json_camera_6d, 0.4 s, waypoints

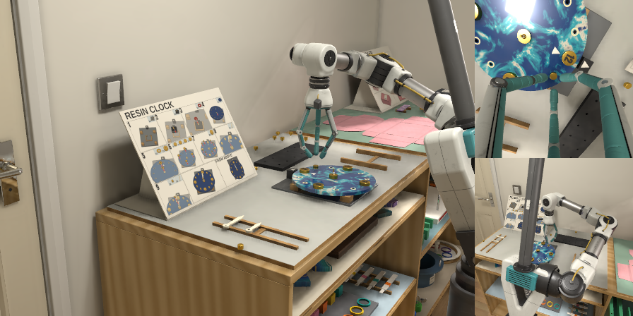R 239 -14 1682, 0 95 30, -77 -19 61, 25, tips 0 -19 200, 16 9 200, -16 10 200. Base. Camera 1418, 0 -95 -30
{"arm": {"position": [0.239, -0.014, 1.682], "rotation": [-0.642, 0.232, -0.731, -0.767, -0.195, 0.612], "gripper": 0.025, "thumb": [0.000, -0.019, 0.200], "index": [0.016, 0.009, 0.200], "middle": [-0.016, 0.010, 0.200]}, "base": [0.000, 0.000, 0.000]}

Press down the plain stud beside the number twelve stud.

{"arm": {"position": [0.240, -0.016, 1.681], "rotation": [-0.643, 0.233, -0.730, -0.766, -0.193, 0.613], "gripper": 0.025, "thumb": [0.000, -0.019, 0.199], "index": [0.017, 0.009, 0.200], "middle": [-0.016, 0.009, 0.200]}, "base": [0.000, 0.000, 0.000]}
